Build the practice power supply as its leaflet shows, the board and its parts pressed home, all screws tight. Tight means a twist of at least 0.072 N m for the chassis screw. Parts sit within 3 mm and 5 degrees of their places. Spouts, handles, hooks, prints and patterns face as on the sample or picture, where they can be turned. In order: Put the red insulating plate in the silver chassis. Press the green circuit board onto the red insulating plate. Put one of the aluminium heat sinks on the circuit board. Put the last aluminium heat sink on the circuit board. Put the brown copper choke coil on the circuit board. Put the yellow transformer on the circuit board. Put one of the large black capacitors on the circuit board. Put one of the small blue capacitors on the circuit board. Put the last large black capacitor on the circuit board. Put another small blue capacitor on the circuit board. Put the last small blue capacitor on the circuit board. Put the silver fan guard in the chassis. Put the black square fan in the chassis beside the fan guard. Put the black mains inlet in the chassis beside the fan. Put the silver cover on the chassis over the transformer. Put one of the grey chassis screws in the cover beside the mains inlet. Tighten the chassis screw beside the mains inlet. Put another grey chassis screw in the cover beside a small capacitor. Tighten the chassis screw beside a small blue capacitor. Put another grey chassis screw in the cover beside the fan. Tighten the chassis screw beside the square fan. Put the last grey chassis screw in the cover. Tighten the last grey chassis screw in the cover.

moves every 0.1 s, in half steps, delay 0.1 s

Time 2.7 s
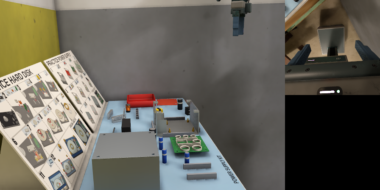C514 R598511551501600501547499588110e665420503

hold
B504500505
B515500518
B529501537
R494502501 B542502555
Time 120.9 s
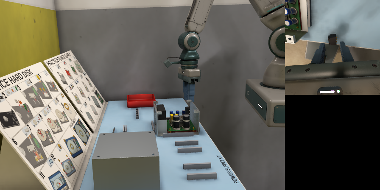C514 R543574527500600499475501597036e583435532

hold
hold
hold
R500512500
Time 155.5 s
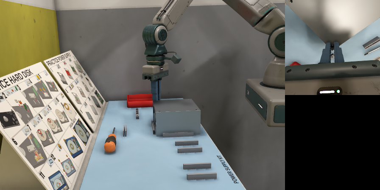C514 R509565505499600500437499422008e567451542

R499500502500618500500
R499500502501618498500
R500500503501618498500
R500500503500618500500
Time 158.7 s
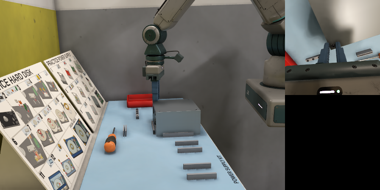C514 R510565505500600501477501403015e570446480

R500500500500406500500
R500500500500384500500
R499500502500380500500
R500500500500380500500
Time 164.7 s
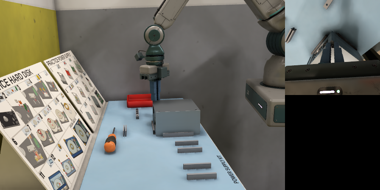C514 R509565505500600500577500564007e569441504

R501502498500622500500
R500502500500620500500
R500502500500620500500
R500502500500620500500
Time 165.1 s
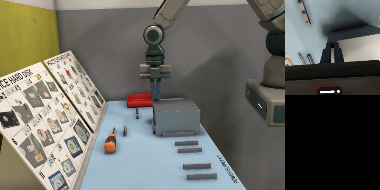C514 R509565505500600500598500482007e569442495

R500502500500620500500
R500500500500620500500
R500500500500620500500
R499500502500620500500
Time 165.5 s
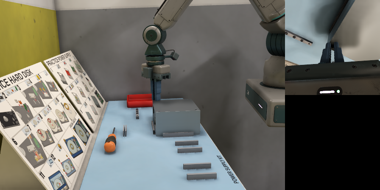C514 R510565505500600500550500414007e569444486

R499500502501612498500
R497500500501572498500
R499500502502528501510
R499500502502504501507
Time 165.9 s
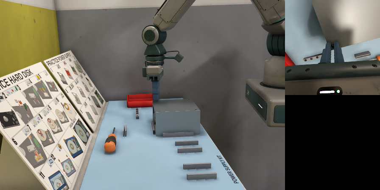C514 R510565505501600500479500402007e569447478

hold
hold
R500500500500492500500
R500500500500452500500
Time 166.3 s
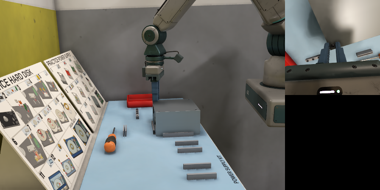C514 R510565505501600501477501403014e569447478

R500500500500408500500
R499500502500384500500
R500500500500380500500
R500500500500380500500
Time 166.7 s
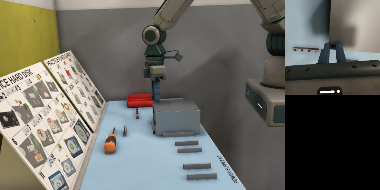C514 R510565505500600501531501405014e569445483

R502500501500380500500
R499500502500380500500
R500500500498380499500
R500500500498380499500
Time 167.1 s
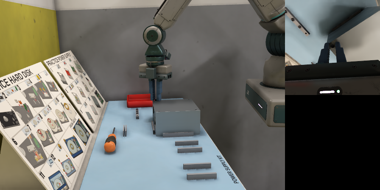C514 R509565505500600501592501462014e569442492

R500500500500380500500
R500500500500380500500
R500500500500380500500
R500500500500380500500
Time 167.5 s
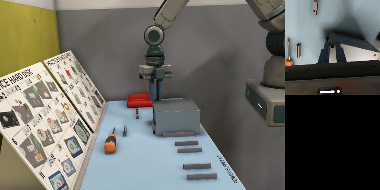C514 R509565505500600501589500546014e569441501

R500500500500380500500
R500500500500380500500
R500500500500380500500
R502500501500380500500
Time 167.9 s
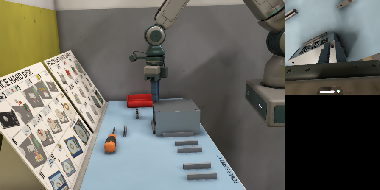C514 R509565505499600501522500597014e569441509

R500500500501380498500
R500500500501380498500
R500500500500380500500
R502500501500380500500
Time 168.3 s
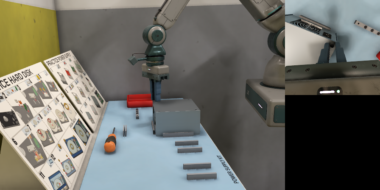C514 R509565505500600501440499580014e568442517

R500500500500380500500
R500500500500380500500
R500500500500380500500
R503500500500382500500
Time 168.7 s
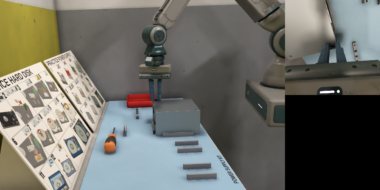C514 R509565505499600501400499507014e568444526

R500500500500380500500
R500500500500380500500
R500500500500380500500
R500500500500380500500
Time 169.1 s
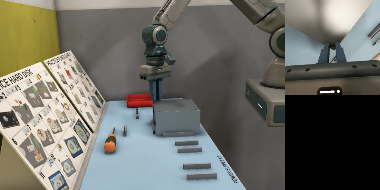C514 R509565505499600500430500428014e567447535

R500500500500388500500
R500500500500428500500
hold
hold
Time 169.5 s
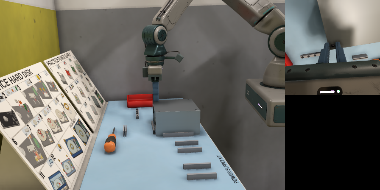C514 R509565505499600500496500400014e567452543

hold
R500500500498500499500
hold
R500500500500500500500
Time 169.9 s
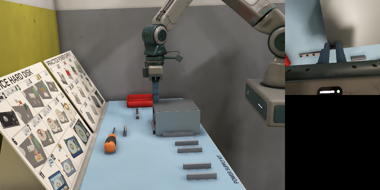C514 R509565505499600500498500400014e567452543

R500500500500500500486
hold
R500500500500508500500
R500500500502548501500
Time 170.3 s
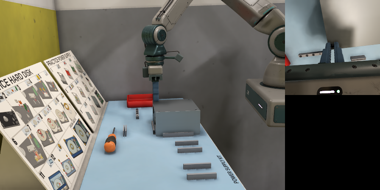C514 R509565505499600500498500400008e567452544

R500500500500592500500
R500502500500616500500
R500502500500620500500
R500502500500620500500
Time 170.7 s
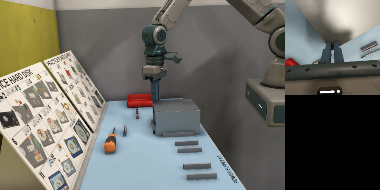C514 R509565505499600500446499416007e567448537

R500502500500620500500
R500502500501620498500
R500502500501620498500
R500502500500620500500
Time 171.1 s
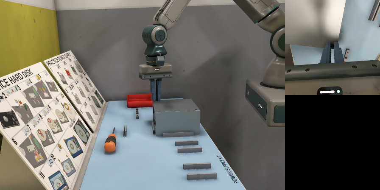C514 R509565505499600500401499486007e568444528

R500502500500620500500
R500502500500620500500e501492466
R500502500500620500500
R500502500500620500500
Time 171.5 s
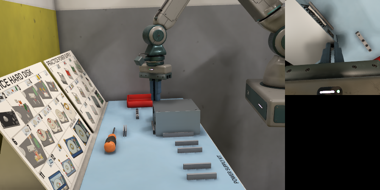C514 R509565505499600500425499566007e568442519

R500502500500620500500
R500502500500620500500
R500502500500620500500
R500502500500620500500
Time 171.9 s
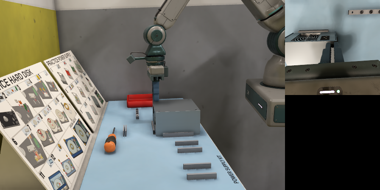C514 R509565505500600501502499600007e568441511

R500502500500620500500
R500502500500620500500
R500502500500620500500
R500502500500620500500
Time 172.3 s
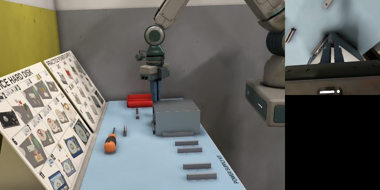C514 R509565505500600501577500563007e569441502

R500500500500620500500
R500500500500620500500
R500500500500620500500
R500500500500620500500
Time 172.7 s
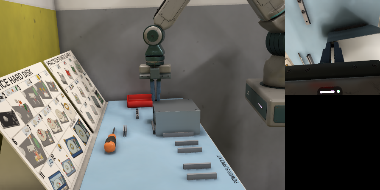C514 R509565505500600500598500482007e569442494

R500500500500620500500
R500500500500620500500
R502500501500620500500
R502500501500620500500
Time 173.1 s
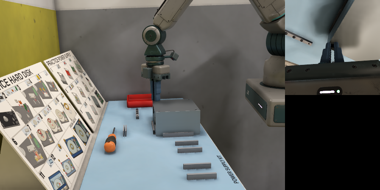C514 R510565505500600500550500413007e569444485

R502500501501612498500
R500500500501572498500
R500500500503528500510
R500500500502504501507
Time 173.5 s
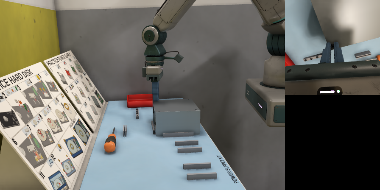C514 R510565505501600500479500402007e569447477

hold
hold
R502500501500490500500
R502500501500452500500
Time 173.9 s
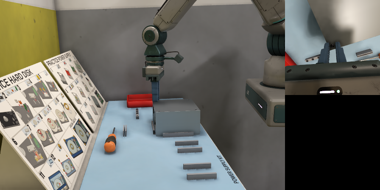C514 R510565505500600501477501403014e569448476

R499500502500408500500
R499500502500384500500
R500500500500380500500
R500500500500382500500
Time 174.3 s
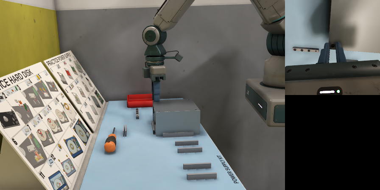C514 R510566505500600501531501405014e569445482

R500498500500382500500
R500500500500380500500
R500500500500380500500
R500500500501382498500
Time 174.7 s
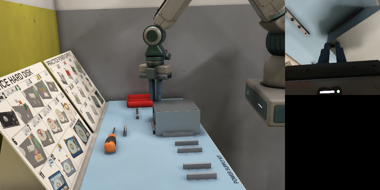C514 R509565505500600501592500462014e569442491

R499500502500382500500
R500500500500382500500
R500500500500382500500
R500500500500380500500
